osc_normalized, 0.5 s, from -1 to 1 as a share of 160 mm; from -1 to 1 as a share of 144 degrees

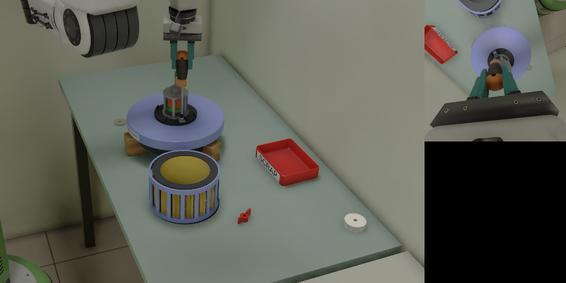R 351 447 283, -1 2 -100, -96 -27 0, 30. Base. Camera 760 -981 998, -18 82 -54, 97 24 3

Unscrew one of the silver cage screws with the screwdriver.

[0.008, 0.008, 0.000, -0.001, 0.000, 0.427, 0.55, 0.000, 0.000, 0.000]
